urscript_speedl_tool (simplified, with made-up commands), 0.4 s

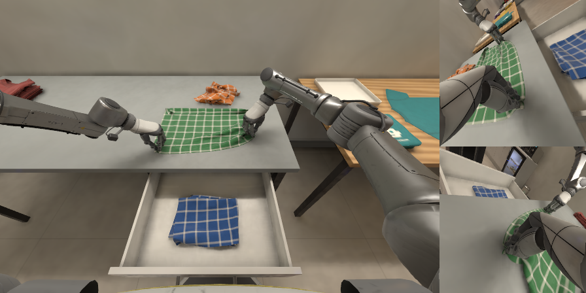R 153 544 559, -2 100 -1, -83 -2 -55, 0, tips 17 43 135, 26 54 136, 6 54 136, -11 52 131. L -270 544 472, 1 100 0, -95 1 -32, 0, tips 17 -41 136, 25 -56 136, 7 -56 137, -11 -52 131. Base. Head 0 49. Camera 1363, 0 75 66, 100 0 0

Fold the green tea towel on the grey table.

right: speedl(in_tool([0.003, 0.009, -0.080, 0.00, 0.00, -0.02]), a=5)
right: rq_move(254)
right: set_thumb([0.000, 0.000, 0.000])
right: set_index([0.000, 0.000, 0.000])
right: set_middle([0.000, 0.000, 0.000])
right: set_ring([0.000, 0.000, 0.000])
left: speedl(in_tool([0.004, -0.008, -0.081, 0.00, 0.00, 0.00]), a=5)
left: rq_move(255)
left: set_thumb([0.000, 0.000, 0.000])
left: set_index([0.000, 0.000, 0.000])
left: set_middle([0.000, 0.000, 0.000])
left: set_ring([0.000, 0.000, 0.000])
set_base([0.000, 0.000, 0.000])
set_head([0.00, 0.00])
